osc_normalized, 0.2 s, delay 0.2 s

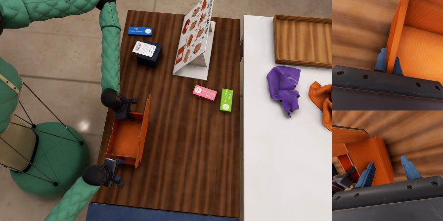R 639 -199 127, 27 39 -88, -13 -89 -43, 62. L 644 99 26, 42 -2 -91, -3 -100 1, 9. Base. Camera 876 -509 1480, -4 42 -91, 99 11 0

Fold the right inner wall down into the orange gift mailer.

[0.002, 0.020, 0.013, -0.058, -0.031, 0.026, -0.13, -0.004, 0.000, 0.003, 0.000, 0.000, 0.000, 1.00, 0.000, 0.000, 0.000]
